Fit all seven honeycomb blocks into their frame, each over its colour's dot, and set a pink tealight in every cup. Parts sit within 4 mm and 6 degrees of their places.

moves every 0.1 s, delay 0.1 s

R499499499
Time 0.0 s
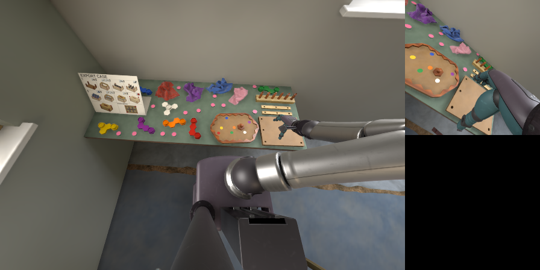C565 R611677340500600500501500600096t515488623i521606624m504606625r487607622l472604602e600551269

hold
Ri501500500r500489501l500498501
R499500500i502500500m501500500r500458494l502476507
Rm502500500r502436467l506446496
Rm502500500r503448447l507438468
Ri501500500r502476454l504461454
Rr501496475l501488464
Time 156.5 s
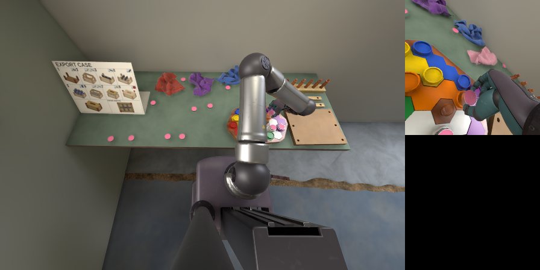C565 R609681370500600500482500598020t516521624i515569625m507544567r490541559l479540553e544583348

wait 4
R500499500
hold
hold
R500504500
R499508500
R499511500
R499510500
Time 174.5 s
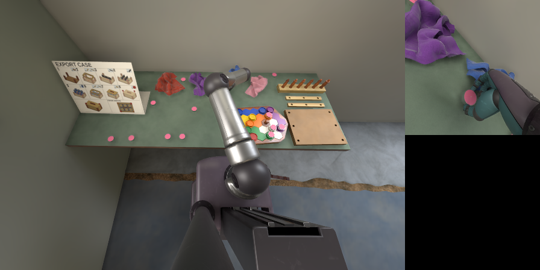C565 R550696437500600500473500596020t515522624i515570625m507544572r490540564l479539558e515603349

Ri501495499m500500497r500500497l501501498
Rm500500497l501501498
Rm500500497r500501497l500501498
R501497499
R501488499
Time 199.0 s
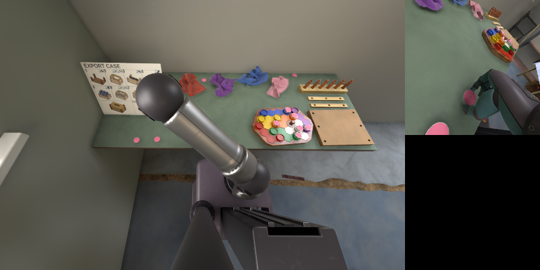C565 R510696335500600500593500536020t515521625i515569626m506544571r490540563l479539557e479560299

Rm500500497r500500497l500500498
hold
Rm500500497r500501498l500501498
R501497499
R501486499
R502472499
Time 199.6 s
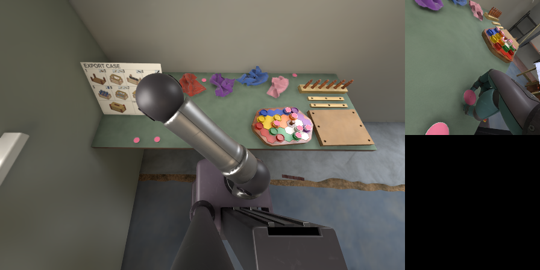C565 R510696335500600500593500536020t515522624i515569626m506544566r490541560l479540554e480559299

R508455500
R517445499e548451481
R532445499e553453478
R546452498e551460479
R558465497e544471484
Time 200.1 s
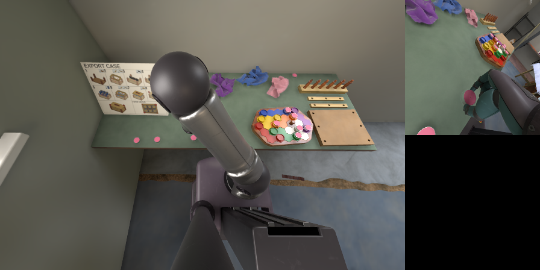C565 R517676335500600500593500536020t515522624i515569626m506544566r490541560l479540554e499540292

R565476498e536479491
R569487498e526488498
R571493498e517495505
R571497497e509500511
R569498497e501505517
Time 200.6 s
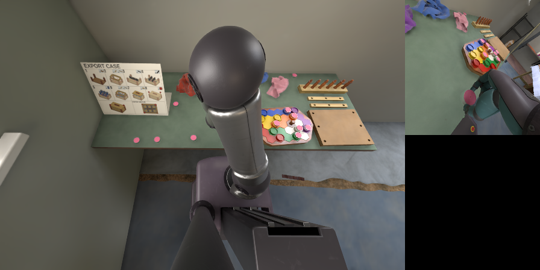C565 R544668334500600500593500536020t515522624i515569626m506544566r490541560l479540554e510535291

R560499497e494509520
R549500498e487513521
R541500498e486515521
R540500498500501500500e502509523
R544500497e531500523
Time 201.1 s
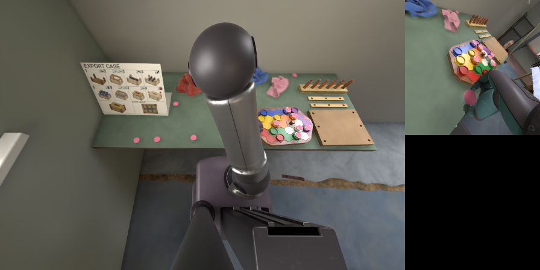C565 R567668333500600500593500536020t515522624i515569626m506544566r490541560l479540554e508539300

R549500498e552493521
R554500499t502508499r500501499e562492518
R559500499e563495516
R562501498e562499515
R565504497e565502512
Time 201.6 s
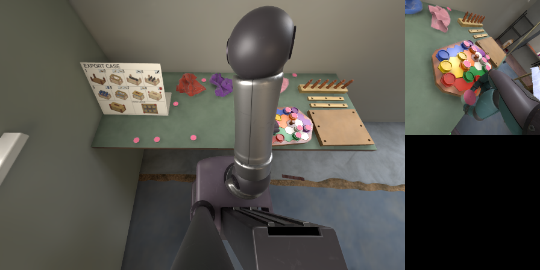C565 R589668333499600500594501535020t516521624i515569626m506544566r490542559l479540554e532537308

R566508497
R566516497
R560524497
R542531497
R524531497t500509499
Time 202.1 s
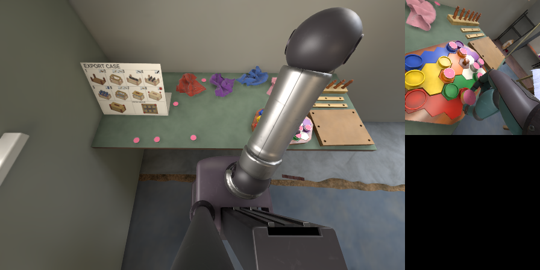C565 R616675332499600500594501535020t516521625i515569626m506544566r490542559l479540554e560543313

R508521498
R502510499
hold
hold
hold
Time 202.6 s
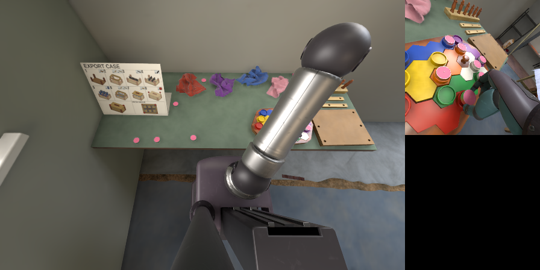C565 R619682332499600500594501535020t516521625i515569626m506544566r490542559l479540554e566547316

R501501498
R502504497
R502507497
R501508498t499508498
R500508499
R499507499
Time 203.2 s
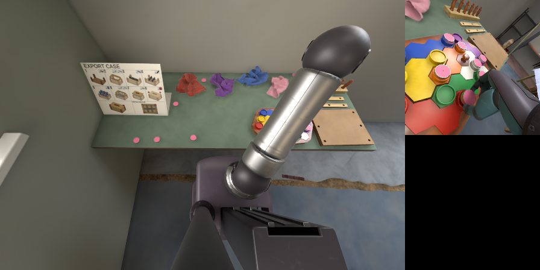C565 R620684331499600500594501535020t515521625i515569626m506544566r490542559l479540554e568549317

hold
R500502499t501506499i501494499
R500501499t500502500i500498500
Rt500499500i500501500
Rt500497500i500503500
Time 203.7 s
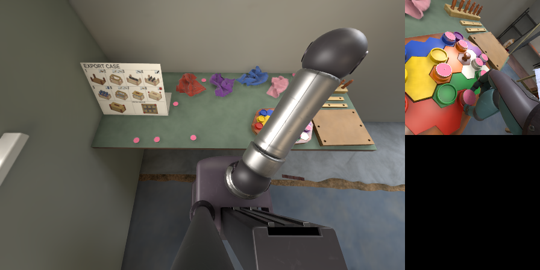C565 R620686331500600500594500535021t514521624i515569626m506544566r490542559l479540554e569550318

Rt500495500i500505500
Rt500492500i500510500m500500504r500500502l500500502
Rt500496500i500507500m500500506l500499504
Rt500499500m500500506
Rm500500504r500500502l501499503
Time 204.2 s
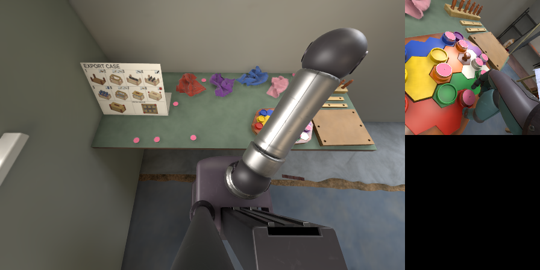C565 R620686331499600500594501535032t514514624i515579626m506544571r490542561l478539557e569550318

Rt501501500i500499500l500500502
Rm500500502r499500502
Rr499500502l500500501
hold
Rr500500502
hold
Rr500499501
Rr500499501
hold
R499500499
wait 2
R499487499
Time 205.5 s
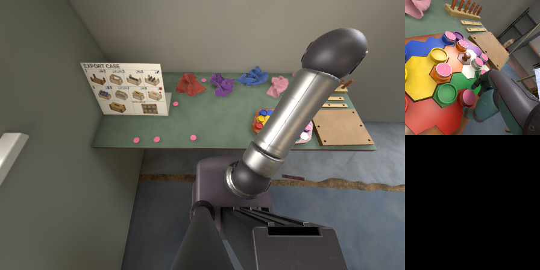C565 R620686331499600500594501535031t515515624i515578626m506544574r490541566l479539559e569550318

R496475499500499500500
R482465499500497500500
R465465499500495500500
R448472500500493500500
R438481501500492500500
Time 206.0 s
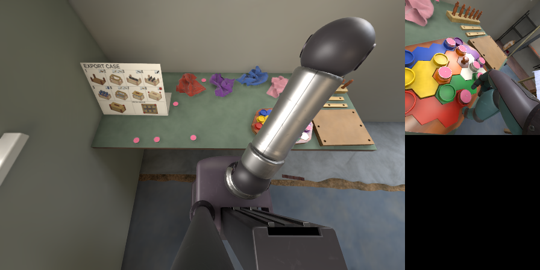C565 R613675331500600500592501538031t515515624i515578626m506544574r490541566l479539559e556540310

R434490501500492500500
R433495500500491500500
R433498500500492500500
R433499500500491500500
R432500500500492500500
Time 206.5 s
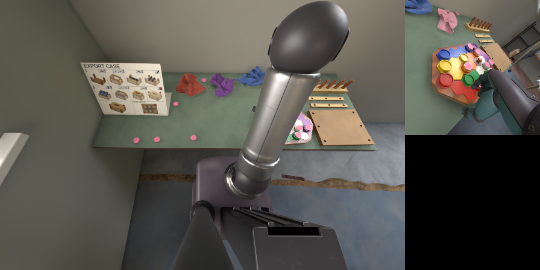C565 R585671332500600500587500549031t515515624i515578626m506544574r490541566l479539559e536536306

R432500500500491500500
R433500500500492500500
R433500501500491501500
R433500501500491501500
R432499501500491501500
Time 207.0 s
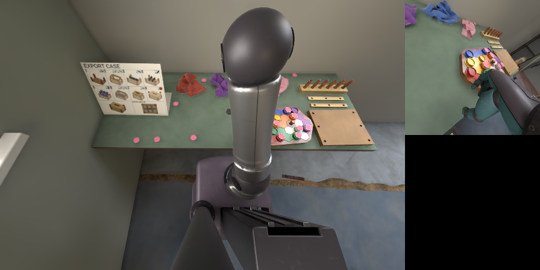C565 R553671333501600500579500561031t515515624i515578626m506544574r490541566l479539559e515535298

R432499501500492501500
R432500500500492501500
R433500500500492501500
R433501500500492501500
R433502500500492501500
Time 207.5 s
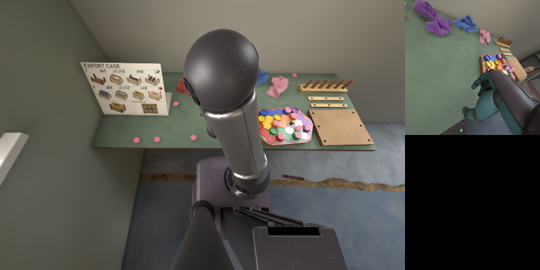C565 R527671334500600500572499570031t515515624i515578626m506544574r490541566l479539559e506535288

R433504500500492500500
R434508500500492500500
R436513501500492500500
R441524501500492501500e462524506
R449533501500492501500e455531507
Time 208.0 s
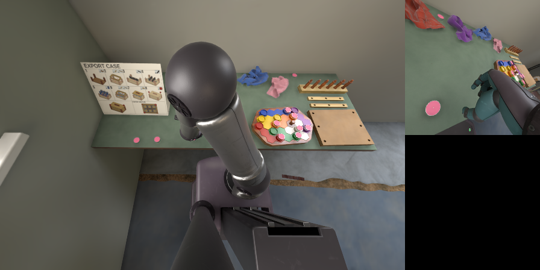C565 R499675334501600501563499578031t515515624i515578626m506544574r490541566l479539559e496541289

R466539500500494501500e455534507
R482536500e463532506
R495525500500498500500
hold
R501503499
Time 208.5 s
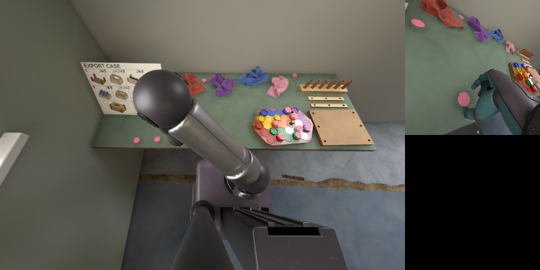C565 R487689335501600500558499582031t515515624i515578626m506544574r490541566l479539559e483552291

hold
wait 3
R502499500
hold
hold
hold
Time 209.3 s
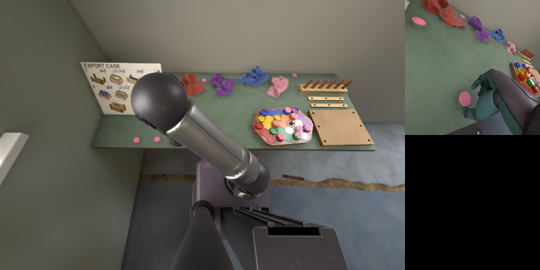C565 R487689335501600500557499582031t515515624i515578626m506544574r490540566l479539559e482552291

R502505500500501501500
R502511500
R502517500
R501518500
R501514500
R501509500
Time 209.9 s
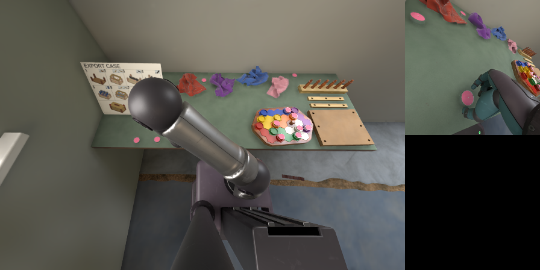C565 R487694335500600500558500582031t515515624i515578626m506544574r490540566l479539559e478557292

hold
hold
hold
Rt500505500i500494500
hold
Rt500505500i500493500
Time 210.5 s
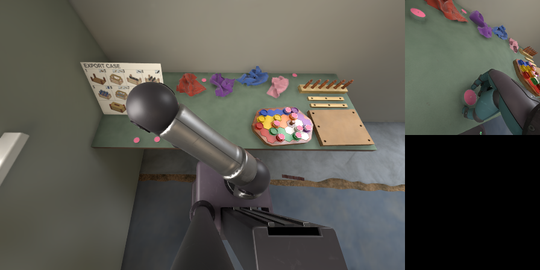C565 R488696335500600500558500582027t515517624i515575626m506544574r490540566l479539559e477558292

Rt500504500i500493500
Rt500504500i500493500
Rt499500500i500497499
Rt500505499i501494498m500500499r500500499
Rt500506499i501493498m500500497r500500497l501500497
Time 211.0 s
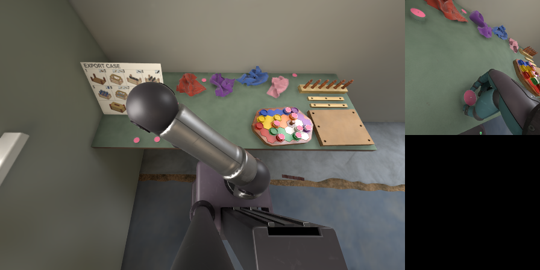C565 R488696335500600500558500582022t515520625i515569626m506544574r490541566l479539559e477558292

Rt501508499
Rm500500497r500500497
Rt501507499m500500497r500500497l500500498
Rm500500497l500501498
hold
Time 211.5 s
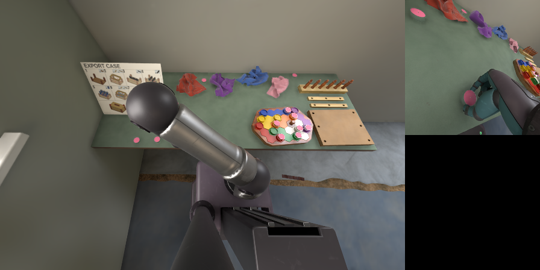C565 R488696335500600500558500582021t515521625i515568625m507544570r490540561l479539556e477558292

Rt500506499m500500497r500501498l500501498
R501497499
R501486499
R502471499500501500500
R509453500500503500500e541459494
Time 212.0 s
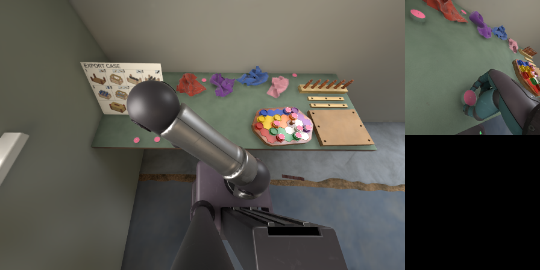C565 R488692335500600500558500581021t515521625i515569625m507544567r490541559l478540554e480555292

R519443501500505500500e554452491
R534444502500507500500e558454488
R548453503500508500500e556461489
R560466504500508500500e547471491
R567478504500508500500e539479494
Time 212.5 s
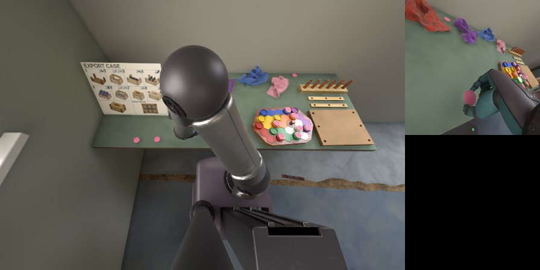C565 R502671336500600500566500576021t515521625i515569625m507544567r490541559l478540553e503537288

R571488504500508500500e529487498
R572494504500508500500e522492502
R572497504500508500500e516496506
R572499505500509500500e512499511
R573500505500509500500e509501515
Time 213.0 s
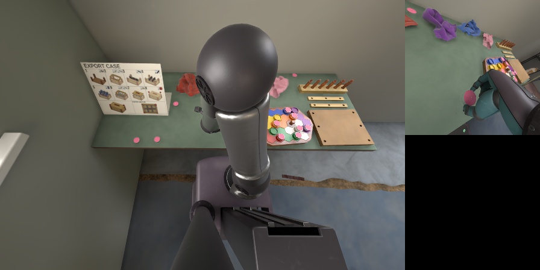C565 R532668338499600500574501567021t515521624i515569625m507544567r490541559l478540553e513533289

R573500504500509499500
R573500504500508499500
R572500503500508499500
R573500504500508500500
R573499504500508500500
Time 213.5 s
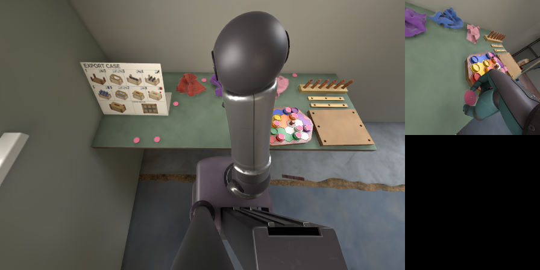C565 R563668340499600500582501557021t515521624i515569625m507544567r490541559l478540553e520534299

R573500504500508500500
R573501504500508499500
R572504504500508499500
R572507504501508499500
R570514503501508500500
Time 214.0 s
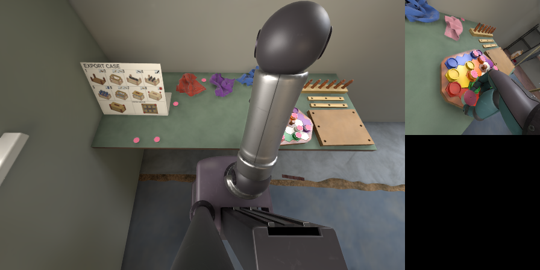C565 R596670342499600500589501546021t515521624i515569625m507544567r490541559l478540553e540537309

R565522503501507500500
R548530502500506500500
R528533501
R511524500
R503512499
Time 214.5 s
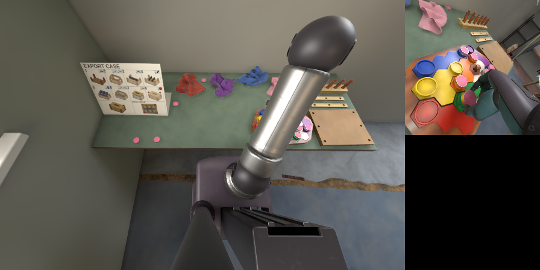C565 R612681343499600499591501540021t515521624i515569625m507544567r490541559l478540553e560547318

hold
hold
hold
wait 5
R500503498
R501507498
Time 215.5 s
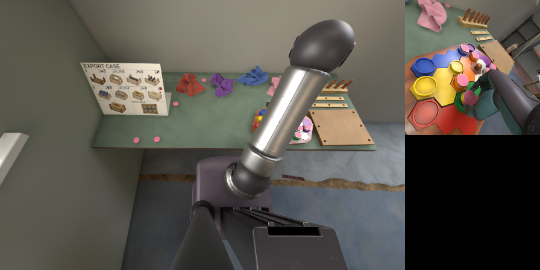C565 R612682343499600500591501540021t515521624i515569625m507544567r490541559l478540553e561547319

R501510498
R501510498t501507499
R500507498
R500504499t501505499i500496499
Rt500502500i500499500
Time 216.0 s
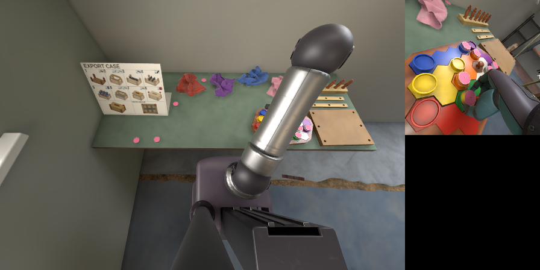C565 R612685343499600500591501540021t515521624i515569625m507544567r490541559l478540553e564550321

Rt500499500i500501500
Rt500497500i500503500
Rt500495500i500505500
Rt500493500i500509500m500500503r500500502l500499502
Rt500497500i500507500m500500505r500499505l500499504
Ri500504500m500500506
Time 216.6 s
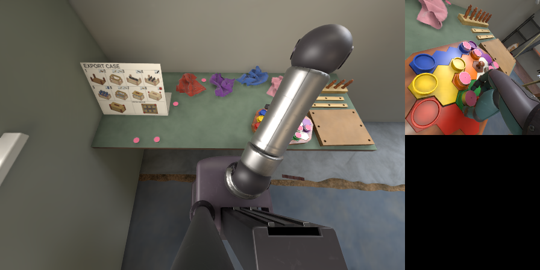C565 R612686343499600500591501540031t515514625i515576626m507544568r490541560l478540554e564550321

Rt500502500m500500505r500499504l501500504
Rr500500502l501500502
Rr500500502
Rl500500501
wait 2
R499486499500499500500
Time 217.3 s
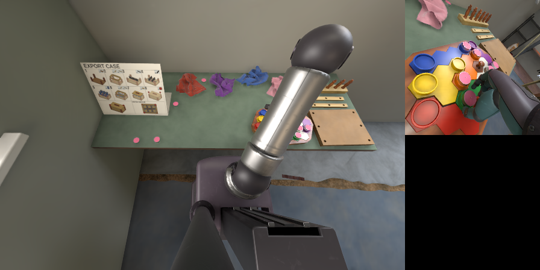C565 R612686343499600500591501540030t515516625i515578626m507544574r490540566l479539560e564550321

R496472500500497500500
R480463506500494499500
R462465512500490500500
R445474519500486500500
R437483522500484500500
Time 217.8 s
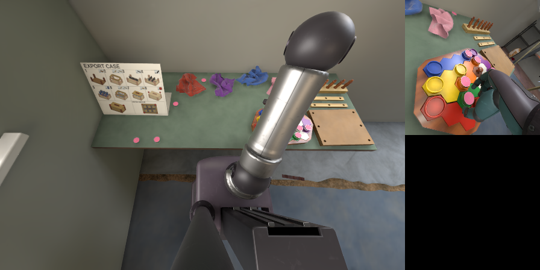C565 R602673347500600500587500550030t515516625i515578626m507544574r490540566l479539560e550541313

R433491522500483500500
R432496523500483500500
R432498523500483500500
R433499523500483500500
R433499523500483500500
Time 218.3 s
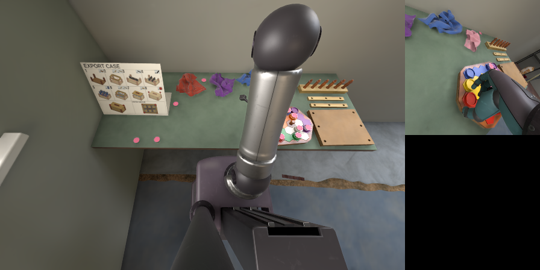C565 R574671357501600499572500570030t515516625i515578626m507544574r490540566l479539560e532539311

R433500523500483501500e468501494
R432500523500483501500
R433500523501483501500
R432499523501483500500
R433499523501483500500
